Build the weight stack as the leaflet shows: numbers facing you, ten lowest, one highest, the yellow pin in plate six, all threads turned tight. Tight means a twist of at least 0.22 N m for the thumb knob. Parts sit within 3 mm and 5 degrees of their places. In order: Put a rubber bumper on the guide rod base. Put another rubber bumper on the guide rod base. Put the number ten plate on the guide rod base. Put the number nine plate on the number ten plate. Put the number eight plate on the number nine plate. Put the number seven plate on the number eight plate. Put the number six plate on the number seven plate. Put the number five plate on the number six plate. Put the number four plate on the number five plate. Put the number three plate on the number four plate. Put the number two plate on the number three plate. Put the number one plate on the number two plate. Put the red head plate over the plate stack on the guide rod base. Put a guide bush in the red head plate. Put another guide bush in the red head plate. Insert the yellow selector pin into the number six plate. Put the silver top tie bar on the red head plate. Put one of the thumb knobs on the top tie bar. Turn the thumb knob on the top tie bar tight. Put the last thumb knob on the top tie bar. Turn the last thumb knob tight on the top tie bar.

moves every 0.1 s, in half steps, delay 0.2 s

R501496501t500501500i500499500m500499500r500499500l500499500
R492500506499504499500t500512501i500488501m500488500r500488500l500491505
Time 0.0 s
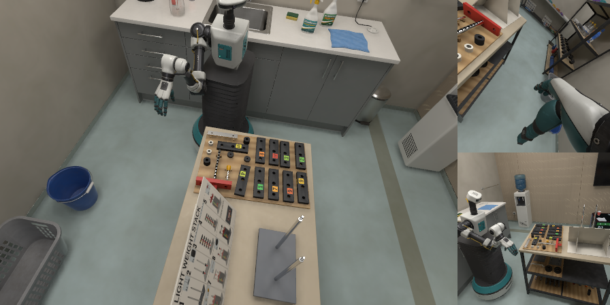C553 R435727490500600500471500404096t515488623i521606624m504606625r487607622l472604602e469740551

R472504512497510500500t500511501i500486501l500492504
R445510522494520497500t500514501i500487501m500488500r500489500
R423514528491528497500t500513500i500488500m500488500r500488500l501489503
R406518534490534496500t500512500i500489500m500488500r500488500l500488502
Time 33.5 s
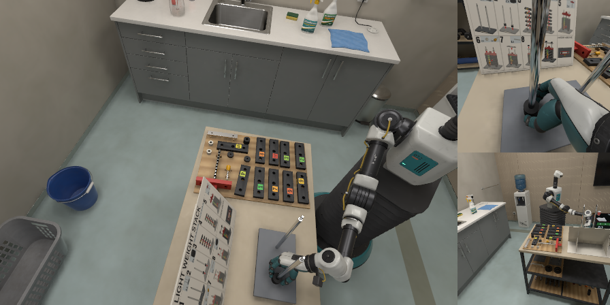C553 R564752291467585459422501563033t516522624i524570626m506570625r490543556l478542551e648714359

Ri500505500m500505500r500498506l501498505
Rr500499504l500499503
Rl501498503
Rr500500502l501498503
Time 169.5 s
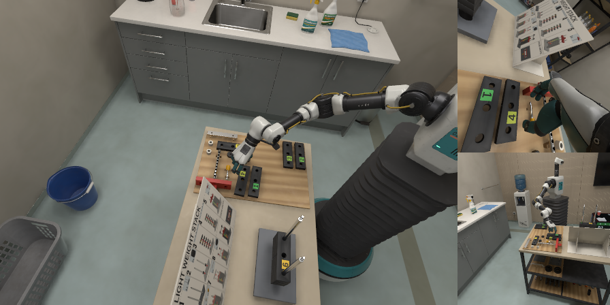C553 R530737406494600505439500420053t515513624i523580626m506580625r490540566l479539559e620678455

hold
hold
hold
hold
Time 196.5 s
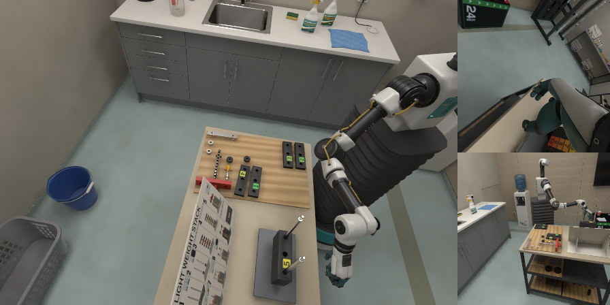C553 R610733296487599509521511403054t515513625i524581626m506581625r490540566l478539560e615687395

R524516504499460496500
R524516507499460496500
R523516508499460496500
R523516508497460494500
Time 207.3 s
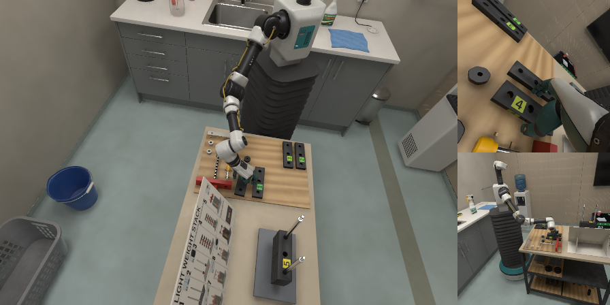C553 R535755400498600491597500477074t515504624i523593625m506593625r490540566l478539560e518691484

R500502503i501500500m501499500
Ri500498500m501499500
Rt500504500i500492501m500496500
Ri499492501m500495500
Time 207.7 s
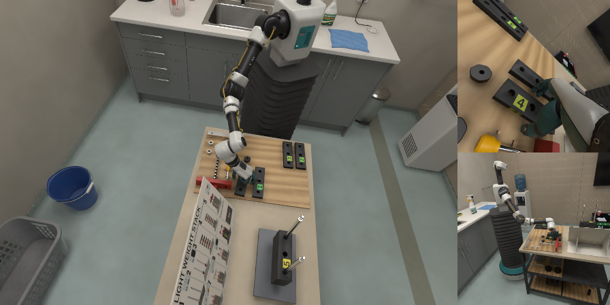C553 R534756400498600491597500477074t515504624i524595625m506592626r490540566l478539560e518691484

Rt500504500i500493501m500495500
Rt500504500i500495500m500495500
Rt500504500i500496500m500495500
Rt500504500i500495500m500495500
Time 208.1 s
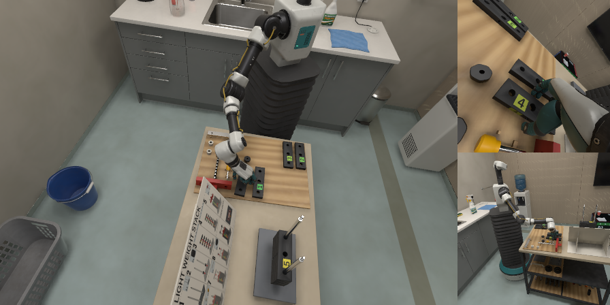C553 R535756400498600492597500477063t515508624i524586626m506587626r490540566l478539560e518691484

Rt500504500i500495500m500495500
Rt500504500i500495500m500495500
Rt500504500i500495500m500495500
Rt500504500i500495500m500494500
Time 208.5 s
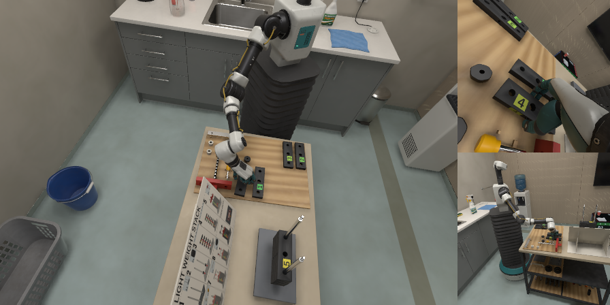C553 R534756400498600492597500477052t515513624i524580625m506581626r490540566l478539560e518691484

Rt500504500i499500500m500500499
Ri499497500m500497499
Rt501516497i499491498m500491497r500500498l501501498
Rt502527493i499485497m499485496r500500497
Rt502530492i499483497m499483496r500500497l501500497
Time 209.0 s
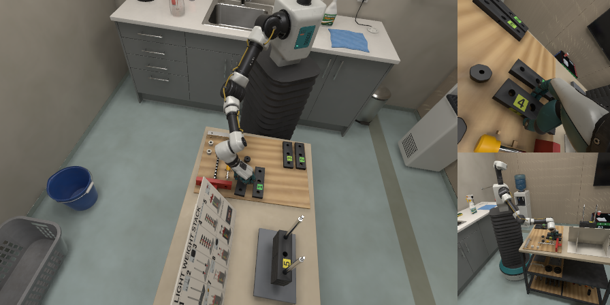C553 R535756400498600492597500477047t515517625i523578626m506579625r490540566l478539560e518691484

Rt502530492i499482497m499482496r500500497l501500497
Rr500500497
Rt502530491r500500497l500500498
Rt502531491m500484495r500500497l500500498
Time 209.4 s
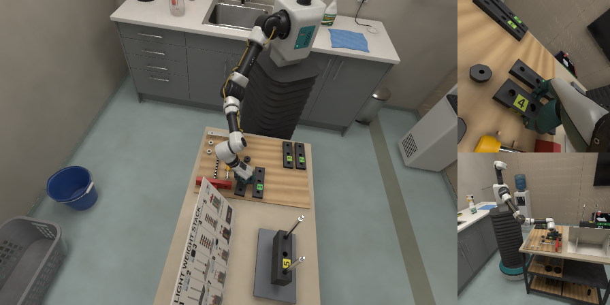C553 R535756400498600492597500477044t515518624i524577625m506577625r490540562l479539556e518691484

R500492503
R500484503r500501497l500501498
R500472503
R500454503
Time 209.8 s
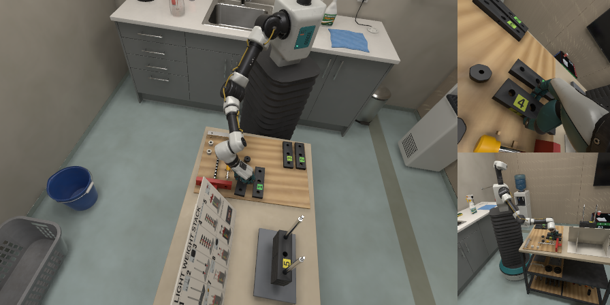C553 R535756400498600492597500477043t515518624i524576625m507577625r490540559l479540554e518691484

R503436503r500501499l500501498
R503422503
R504418501
R501428501r499501499
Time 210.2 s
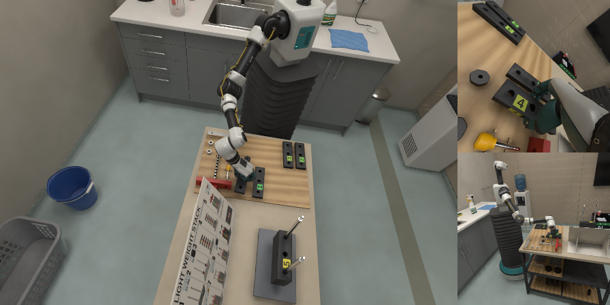C553 R534749400498600492597500477043t515518624i524576626m507577626r490541557l478541552e514690486

R501444504
R501458504
R503468503
R503480503
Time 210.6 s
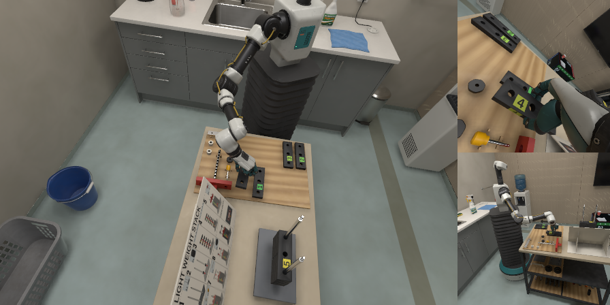C553 R534737400498600492597500477043t515518624i524576626m507577626r490542556l478541551e509686487

hold
hold
hold
B501507494
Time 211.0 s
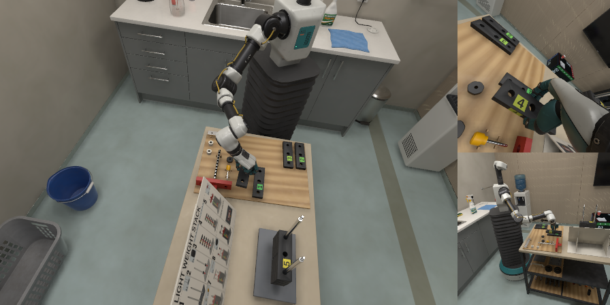C553 R535735400498600492597500477043t515518624i524576626m507577626r490542556l478541551e508685486

B504520485
B507534474
R513484507 B510545465
B512554457
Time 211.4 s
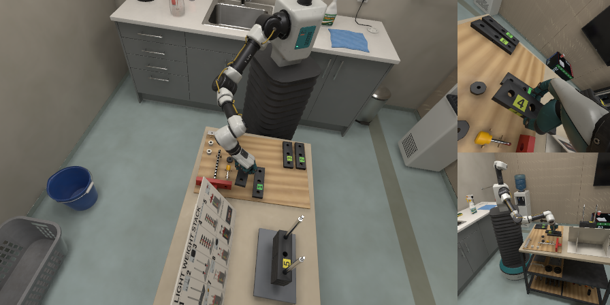C553 R534735403498600492597500474043t515518624i524576626m507577626r490542556l478541551e510685489

B513560453
B514562452
B514560453
B512554457
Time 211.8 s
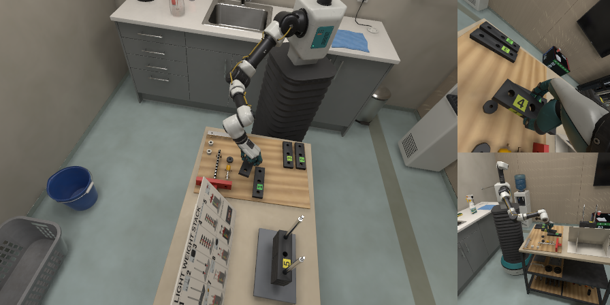C553 R541734416496600492593500463043t515518624i524576626m507577626r490542556l478541551e525685503

B510545464
B507533474
B504520484
B502508493
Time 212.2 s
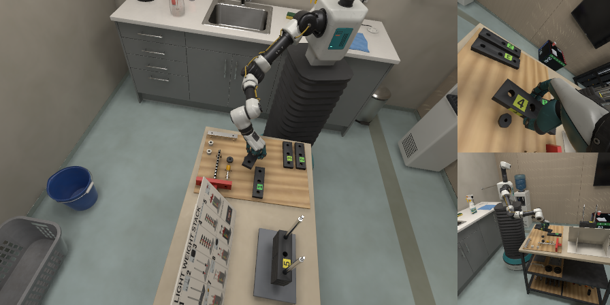C553 R547735426496600493588500452043t515518624i524576626m507577626r490542556l478541551e542685515

B502503497
B504505496
B507509492
B509514488
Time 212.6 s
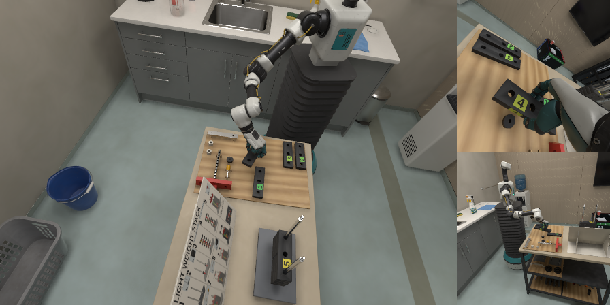C553 R547735427496600493587500450043t515518624i524576626m507577626r490542556l478541551e547685517

B512518485
B515521482
B517524479
B520527476
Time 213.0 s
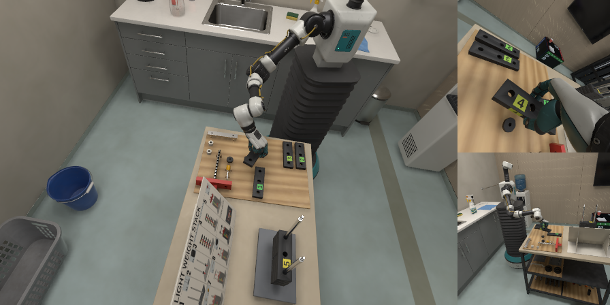C553 R550734427495600493585500447043t515518624i524576626m507577626r490542556l478541551e551685518

B522531473
B525534471
B527537468
B529539465
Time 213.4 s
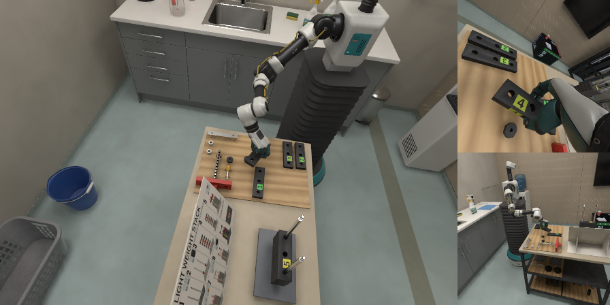C553 R553735428495600493581500441043t515518624i524576626m507577626r490542556l478541551e561685517

B531542462
B533545460
B535547458
B537550456
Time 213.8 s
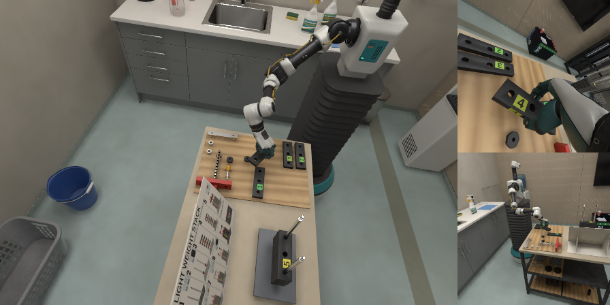C553 R558735427494600494574500433043t515518624i524576626m507577626r490542556l478541551e575685516

B539552455
B541554453
B542556450
B543557449
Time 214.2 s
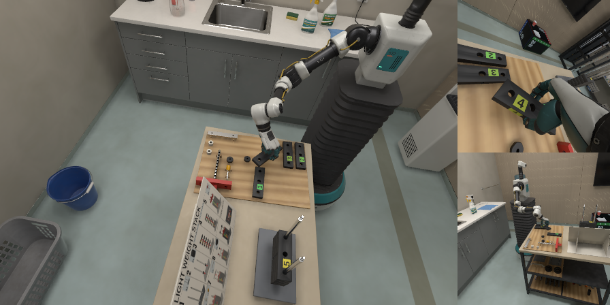C553 R565735426493600494565500424043t515518624i524576626m507577626r490542556l478541551e592685512

B544558448
B546560447
B545560447
B546560446
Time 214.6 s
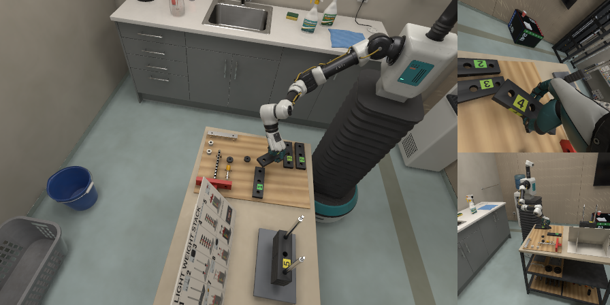C553 R572735423493600495552500415043t515518624i524576626m507577626r490542556l478541551e612685504

B548562444
B548562444
B547562445
B547562444
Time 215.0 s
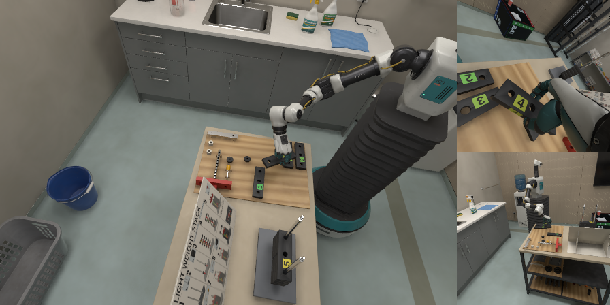C553 R579735419492600497538500408043t515518624i524576626m507577626r490542556l478541551e631685493

B547562445
B547562445
Rt503531491r500501499 B547561445
B546560446
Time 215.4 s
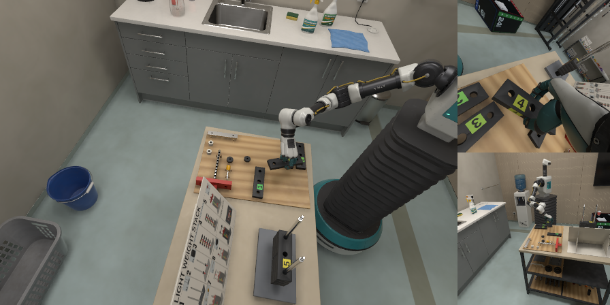C553 R585735414492600498523500403043t515518624i524576626m507577626r490542556l478541551e649685478

B545559448
B545559448
B543556449
B541555451
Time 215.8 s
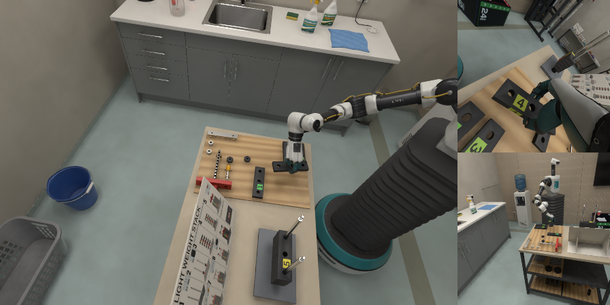C553 R591735409491600499507500400043t516518624i524576626m507576625r490543556l478541551e663685462

B539553453
B539551454
B537549456
B534546459
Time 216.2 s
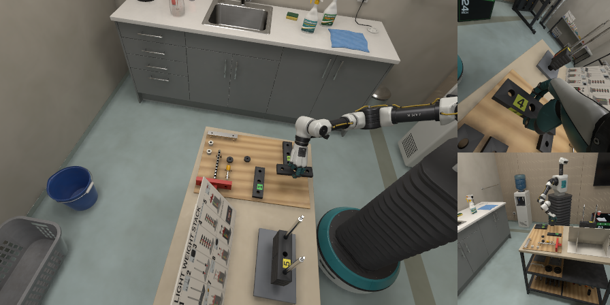C553 R595735403491600501493500400043t516518624i524576626m507576625r490543556l478541551e674685445

B533544461
B531542463
B528539466
B526536469
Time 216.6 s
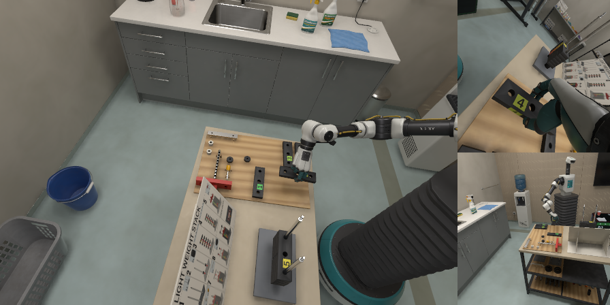C553 R597735398492600502481500402043t516518624i524576626m507576625r490543556l478541551e682685429

B524533471
B522530474
B519526477
B517523480
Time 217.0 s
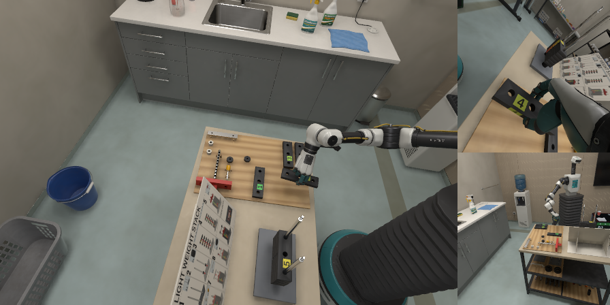C553 R599735393492600503472500404043t516518624i524576626m507576625r490543556l478541551e686685417

B514520482
B512517485
B509513489
B506509492
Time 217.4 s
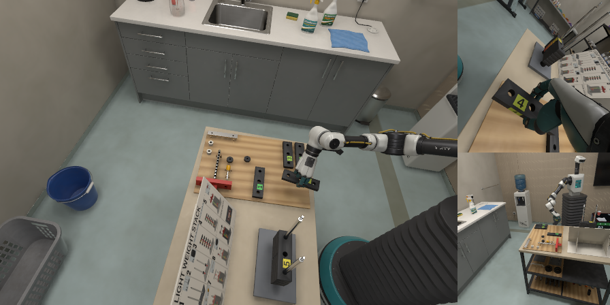C553 R599735390492600503466500406043t516518624i524576626m507576625r490543556l478541551e688685408

B503505496
hold
hold
hold
